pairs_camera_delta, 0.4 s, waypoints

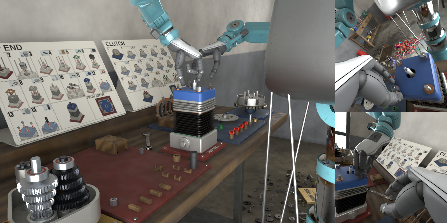R 135 -132 1097, -13 95 -27, -98 -16 -9, 21, tips 15 29 125, 21 65 125, 4 65 125. L 68 -94 986, 0 97 23, -100 1 -4, 13, tips 16 -28 125, 15 -68 125, 6 -44 68. Base. Camera 340, -1 -97 -23

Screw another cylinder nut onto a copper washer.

R: position x=+0 y=+0 z=+0 rotation rx=+0.3 ry=+0.1 rz=+0.0 grip=-1 thumb thumb_x=+1 thumb_y=+1 thumb_z=+0 index index_x=+0 index_y=+0 index_z=+0 middle middle_x=+0 middle_y=+0 middle_z=+0 | L: rotation rx=+0.0 ry=-40.0 rz=-9.8 grip=+1 thumb thumb_x=+0 thumb_y=+0 thumb_z=+0 index index_x=+0 index_y=+1 index_z=+0 middle middle_x=+0 middle_y=+0 middle_z=+5 | base forward=+0 left=+0 turn_left=+0.0
